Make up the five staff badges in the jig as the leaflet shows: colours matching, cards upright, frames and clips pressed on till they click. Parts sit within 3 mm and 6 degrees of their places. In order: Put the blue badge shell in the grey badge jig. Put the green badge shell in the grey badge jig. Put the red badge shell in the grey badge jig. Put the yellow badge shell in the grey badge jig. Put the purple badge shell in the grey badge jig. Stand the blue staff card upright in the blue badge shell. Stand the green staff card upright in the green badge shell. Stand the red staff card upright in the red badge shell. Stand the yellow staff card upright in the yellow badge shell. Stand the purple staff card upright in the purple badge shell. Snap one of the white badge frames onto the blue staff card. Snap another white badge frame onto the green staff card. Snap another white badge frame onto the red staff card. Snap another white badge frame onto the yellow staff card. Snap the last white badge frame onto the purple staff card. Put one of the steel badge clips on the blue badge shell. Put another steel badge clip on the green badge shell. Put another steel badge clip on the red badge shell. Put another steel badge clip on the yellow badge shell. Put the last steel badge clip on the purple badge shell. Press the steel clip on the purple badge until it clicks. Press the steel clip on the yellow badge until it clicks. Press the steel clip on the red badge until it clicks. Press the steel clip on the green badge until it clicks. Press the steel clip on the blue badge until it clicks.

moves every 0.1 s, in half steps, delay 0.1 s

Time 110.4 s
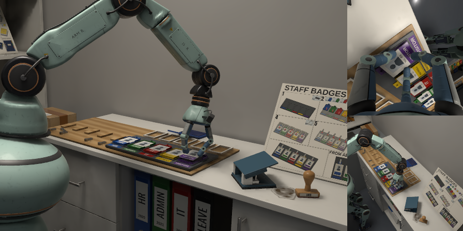C513 R515603572476594475404481521040t500470647i520512644m475520647e465487572

R502508505493510514500
R501508503
R502504501502500501500
R503502503
R504502501505500498500
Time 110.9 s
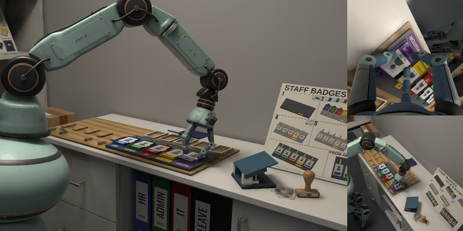C513 R516605573471592475406477524040t500470647i520512644m476520647e469492573

R503504499508500494500
R501502496506500494500
R503502497502500494500
R500504500496500492500
R497504503492500487500
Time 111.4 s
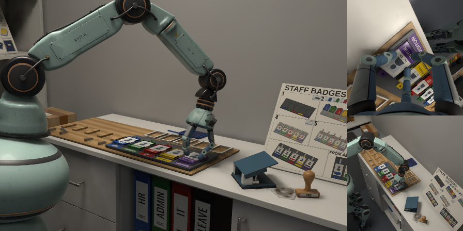C513 R516606572476594477405481523040t500470647i520512644m476520647e467490572

R497502503
hold
hold
Rm507492497
Rt500502499i504502501m503494498
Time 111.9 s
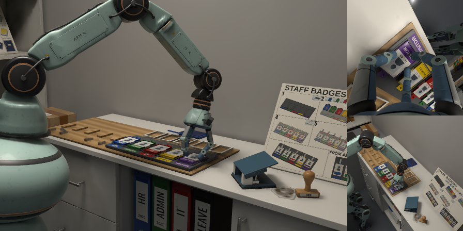C513 R516606573480595475404486524040t500470647i520512644m476521647e466488573

R500500500t500494499i511506502m496499499
Rt500489500i515508503m490502500
Rt500489500i512507502m489502500
Rm490501501
R500500500498500499500t500498500
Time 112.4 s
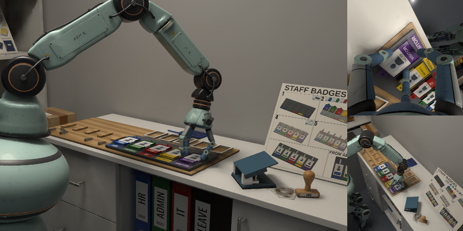C513 R516606573480595475404486524064t500459646i534520647m467521646e466488573

Rm497499500
Rm497499500
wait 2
R499498497m497499501
R499496497
R499492497
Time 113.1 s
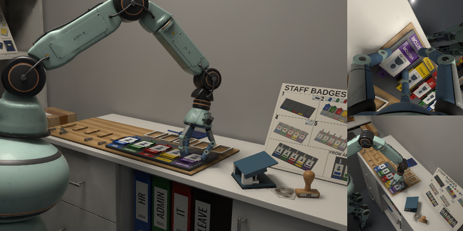C513 R516606572480595474404486524066t500459646i535520647m464520647e466488573

R498486499
R498476499m501500500
R499466504
R490468522
R480474546502498501500
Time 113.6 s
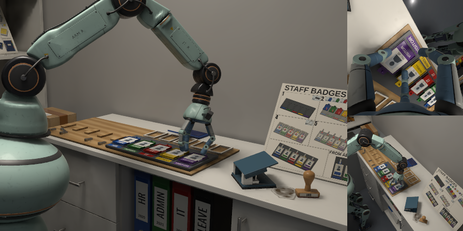C513 R515600573480595474404487524066t500459646i535520647m463520647e463484573

R469486570502496501500
R465496583
R461500588502498501500
R460500590502496501500
R461500588
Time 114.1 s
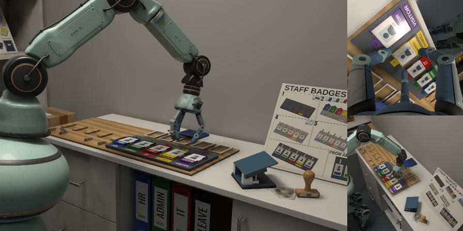C513 R506597594481595475403486521066t500459646i535520647m464520647e456482583

R461500588502498501500
R460500590504498501500
R460500590504498501500
R461500588502496501500
R461500588502496501500
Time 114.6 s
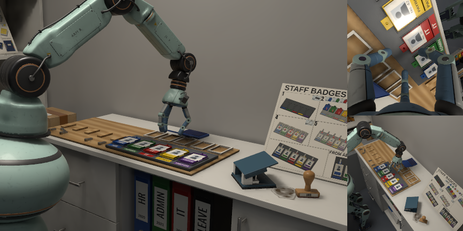C513 R495597618481595475403486518066t500459646i535520647m464520647e451485594

R460500590
R461502586502498501500
R462506584504496501500
R465510577
R471520566
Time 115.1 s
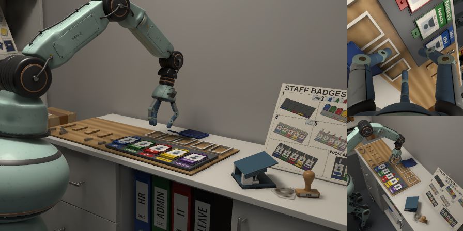C513 R485598642482595476402485515066t500459646i535520647m464520647e446491605

R479530548502498501500
R489526526
R497518508
hold
R501504498
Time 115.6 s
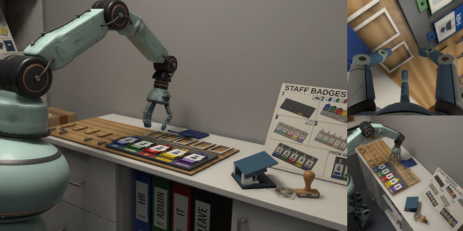C513 R481604651482595476402484513066t500459646i535520647m464520647e446496610

hold
R500500500
hold
hold
R499510502497502501500
R501520503
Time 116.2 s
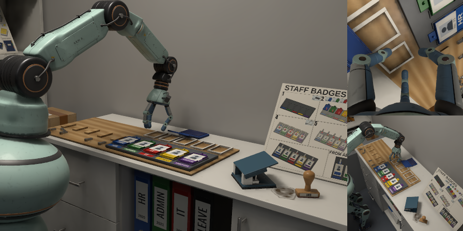C513 R481604651481595476402484514066t500459646i535520647m464520647e446497610

R501522503
R500516500
R500510500
R500506500
hold
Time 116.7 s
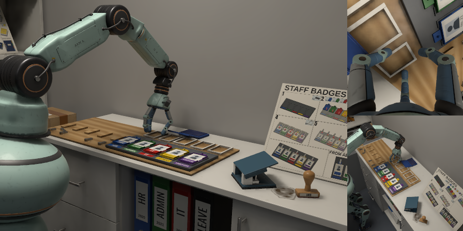C513 R481608651481595476402484515066t500459646i535520647m464520647e447500611

hold
hold
Rt500511500i491495500m510495499
Rt500503500i496498499m505498499
Rt500503500i497498500m504498500
Ri496498500
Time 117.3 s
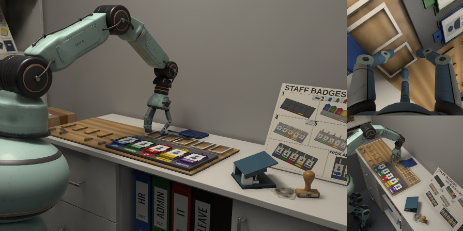C513 R481608651481595476402484515055t500464646i530518646m469518646e447500611

hold
Ri496498500
Rt500504499i498498499m505497498
Rt500507498i494496497m510495497
Rt500509498i492495497m512493496
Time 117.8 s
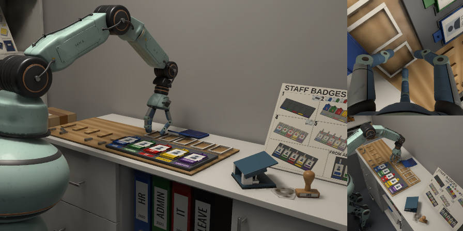C513 R481608651481595476402484515050t500464646i525514645m471519646e447500611

Rm510492497
Ri497498499
hold
hold
hold
R498496499
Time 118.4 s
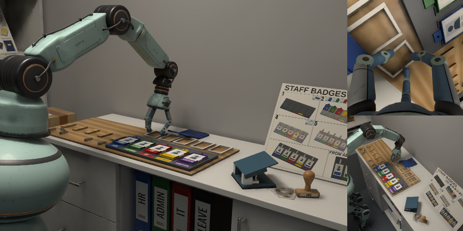C513 R481608651481595476402484515044t500465646i519511643m474520646e447500611

R497490497
R496484494
R491474488
R488466481
R478462471500502500500
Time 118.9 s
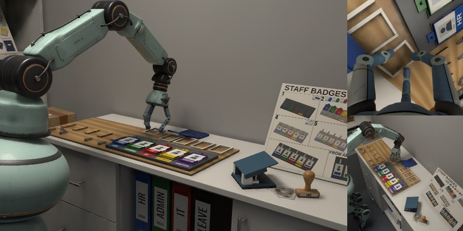C513 R479603649481595476402484515044t500465646i519511643m474520646e445494609

R469466462
R458476449498504499500
R450488438499506497500
R447496435499506497500
R447498433498506499500
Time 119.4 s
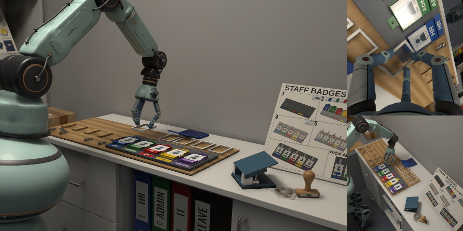C513 R467597634482595476403486519044t500465646i519511643m474520646e438478600

R448498435500506500500
R451500440500506500500
R460508452498504499500
R472516465498504499500
R485518482
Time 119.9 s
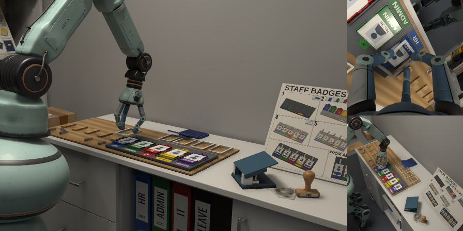C513 R455599619482596477404487524044t500465646i519511643m474520646e432470594

R496514494
R500508500
R500504500
hold
hold
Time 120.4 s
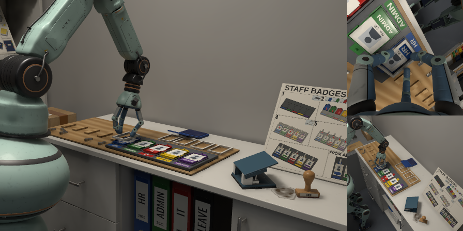C513 R454601619481595477404487524044t500465646i519511643m474520646e433471594

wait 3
R500506500501502504500
R501512498502506507500
R501514498
R502510501499502502500
R504504501499500502500
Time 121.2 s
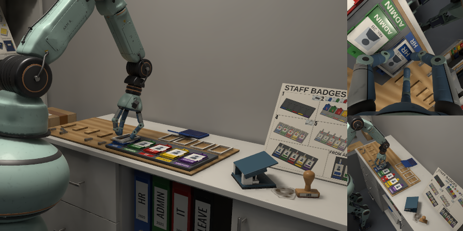C513 R454603618478595478405484527044t500465646i519511643m474520646e435473595

R506500502
R504502501501500498500
R502502501500500494500
R499502502500500494500
R497502503499500496500
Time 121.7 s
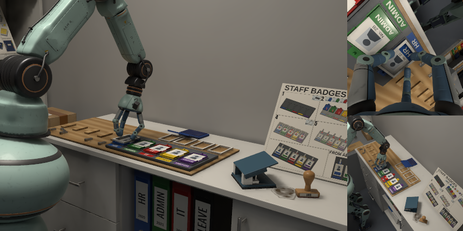C513 R455604618479595478405486527043t500466646i519511643m475522646e435473595

hold
hold
hold
R500506500506500496500
R499510497510500491500
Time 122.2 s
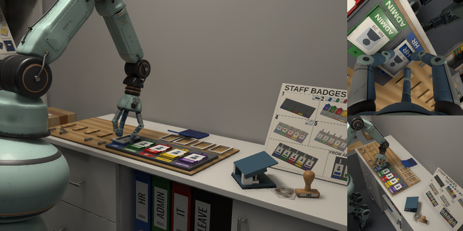C513 R455604619481596478405487527043t500466646i519511643m475522646e434472595

R497514497515498488500
R495520496519498488500
R495528496517500489500
R497536497513500492500
R496540499508498496500
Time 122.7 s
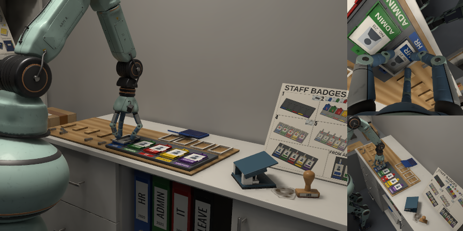C513 R455605618494600492404496526043t500467645i519511643m475523645e431467591

R496542499
hold
R496540501
hold
hold
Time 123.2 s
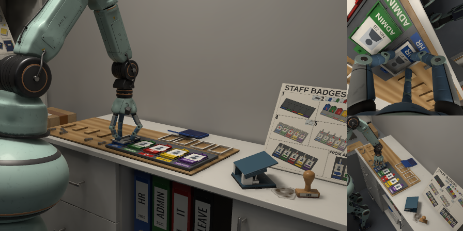C513 R455606618498600495404499526043t500468643i519511643m475525644e430467591

R497524503494498511500
R497508503491498514500
R499500504489498513500
R501494503492498512500
R501496503495498509500
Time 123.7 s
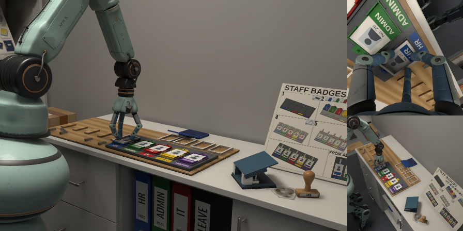C513 R454605618492599489404495526043t500466646i519511643m475522646e431468591

hold
R500500500
hold
hold
R500502500
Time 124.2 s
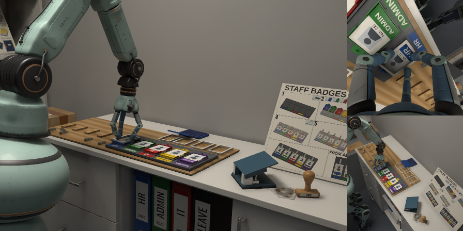C513 R455604618489599488404493526043t500465646i519511643m475521646e432468592

R500504500
R500504500
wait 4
Rt500507499i501501501m506493498
Rt500502499i507505502m500496499
Rt500496500i513508503m494500500
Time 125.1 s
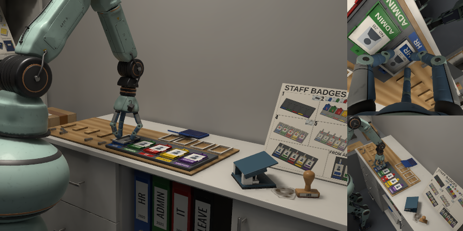C513 R455605618490599488404493526044t500466646i520511644m475522646e432468592

Rt500494500i514508502m491501500
Rt500493501m490501501
Rt500493501m493499501
Rt500494501m497498500
Rt500496501
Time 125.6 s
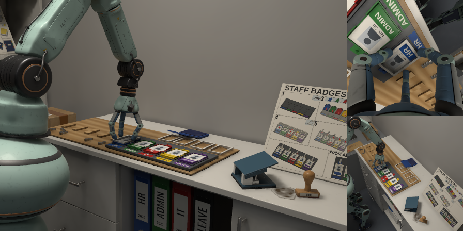C513 R455605618489599488404493526065t500458647i534520646m465521647e432468592

Rt500499500
Rt500502500
R498498499
R499496497
R499494497
R499490497
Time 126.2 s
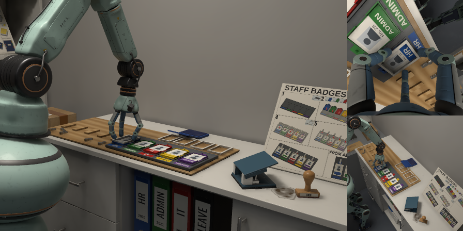C513 R454604618489599488404493526065t500459647i534520646m465520646e431468591

R498480499
R500470500
R514470507
R538478520497496503500
R563488533494494504500
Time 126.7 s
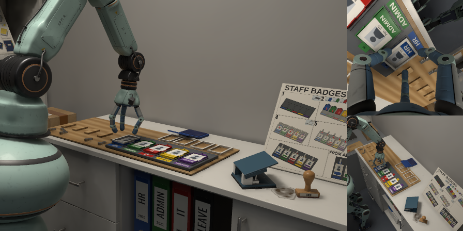C513 R458597620489599487403492525065t500459647i534520646m465520646e430466589

R582498544494492506500
R593500549494492506500
R595500550494492506500
R593502549494492506500
R587506547494492506500
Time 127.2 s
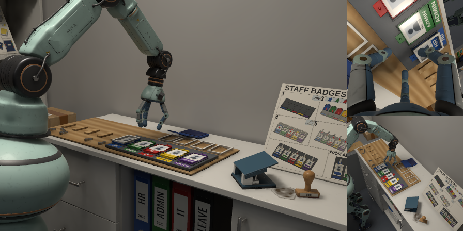C513 R482597632483596480403487518065t500459647i534520646m465520646e444482598

R577514542494494504500
R561526532497496501500
R540530520500496500500
R518524510500498500500
R503514503
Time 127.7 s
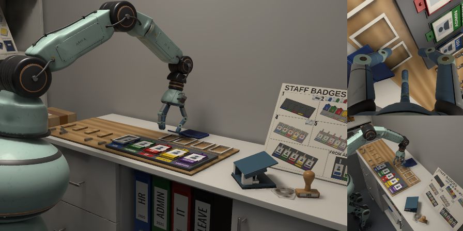C513 R496603640481595476402484514065t500459647i534520646m465520646e453498604

hold
hold
hold
R501512503
R501524503
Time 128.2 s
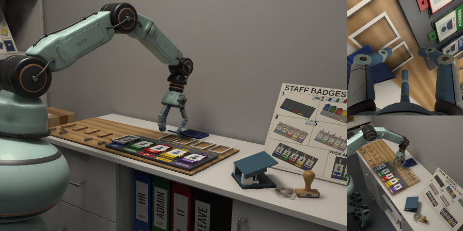C513 R496604640481595476402484514065t500459647i534520646m465520646e454499604

R499526502
R499518502
R500512500
R500506500
hold
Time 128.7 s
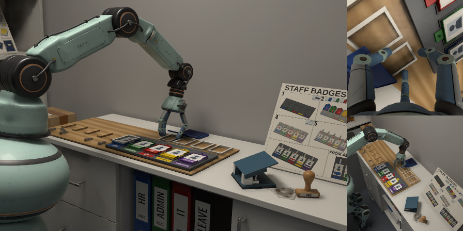C513 R496609640481595476402484514065t500459647i534520646m465520646e454502605

hold
Ri492495500m509495500
Rt500504499i497498500m504498500
Rt500507499i494497499m507496499
hold
Rt500509498i494497498m507495498
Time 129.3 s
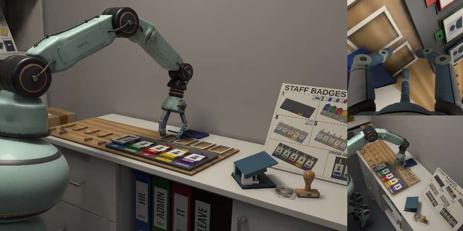C513 R496609640481595476402484514053t500464646i529517646m470518646e454502605

R500502500498498499500i494497499m507495498
Rt500507499i495497499
R500502500500500500500
Rm506493498
R499500497
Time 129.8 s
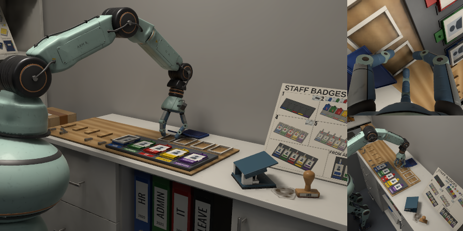C513 R496609640482595476402485514048t500465646i523513644m472520646e454502606

R496500494
R493498491
R491498488
R490496486
R488494485
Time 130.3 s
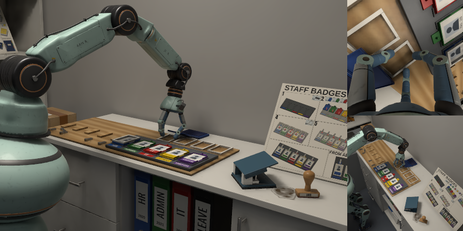C513 R494609638482595476402485514047t500465646i522513644m472520646e453499604

R489490488
R493486491
R494478492
R491472488
R485468478
